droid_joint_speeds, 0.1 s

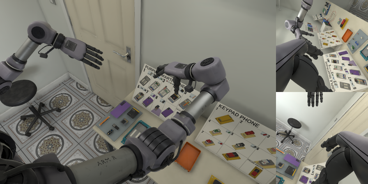R joints 47 12 54 -121 98 96, 610 -149 485, 5 23 -97, 7 97 23, 96, tips 15 -12 123, 26 106 124, 5 106 125, -16 106 122, -40 102 103. L joints 12 33 117 -114 78 108, 469 190 519, 57 -1 -82, -10 99 -8, 96, tips 15 12 123, 26 -105 124, 5 -106 125, -16 -106 122, -40 -102 103. Torso joints 754. Base. Camera 142 -369 1021, 50 41 -76, 64 -77 1

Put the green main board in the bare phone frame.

[0.08, 0.07, -0.03, -0.31, 0.04, 0.12, 0.00, 0.000, 0.000, 0.000, 0.000, 0.000, 0.000, 0.000, 0.000, 0.000, 0.000, 0.000, 0.000, 0.000, 0.000, 0.000, 0.01, -0.01, 0.00, -0.01, 0.00, 0.00, 0.00, 0.000, 0.000, 0.000, 0.000, 0.000, 0.000, 0.000, 0.000, 0.000, 0.000, 0.000, 0.000, 0.000, 0.000, 0.000, 0.000, 0.000, 0.000, 0.00]
